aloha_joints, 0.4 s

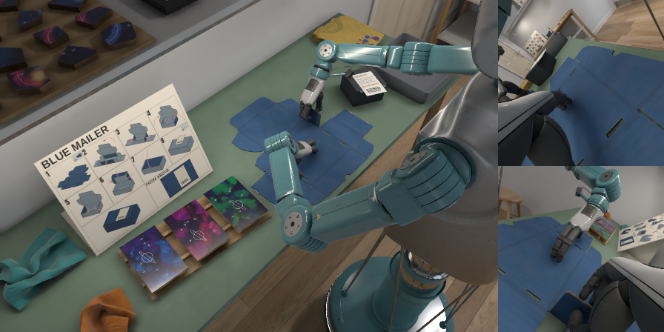R joints 65 11 -56 35 92 -76 -77, 541 -99 815, -16 3 -99, 1 100 3, 10, tips 17 28 107, 18 61 108, 6 44 74. L joints 39 25 -50 85 68 -61 -59, 459 73 776, 13 -2 -99, 0 100 -2, 96, tips 15 37 105, 22 -130 107, 4 -131 108. Torso joints 321. Base. Camera -34 823 1856, 43 -46 -77, -73 -69 1
[0.683, 0.441, -0.878, 1.476, 1.182, -1.068, -1.032, 1.00, 0.015, 0.037, 0.105, 0.022, -0.130, 0.107, 0.004, -0.131, 0.108, 1.131, 0.191, -0.982, 0.612, 1.598, -1.332, -1.349, 0.10, 0.017, 0.028, 0.107, 0.018, 0.061, 0.108, 0.006, 0.044, 0.074, 0.321, 0.000, 0.000, 0.000]

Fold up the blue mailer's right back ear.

[0.676, 0.429, -0.885, 1.438, 1.186, -1.058, -1.058, 1.00, 0.016, 0.031, 0.110, 0.022, -0.129, 0.108, 0.004, -0.123, 0.113, 1.157, 0.163, -0.996, 0.549, 1.585, -1.348, -1.353, 0.00, 0.018, 0.034, 0.107, 0.019, 0.053, 0.108, 0.006, 0.044, 0.074, 0.320, 0.000, 0.000, 0.000]
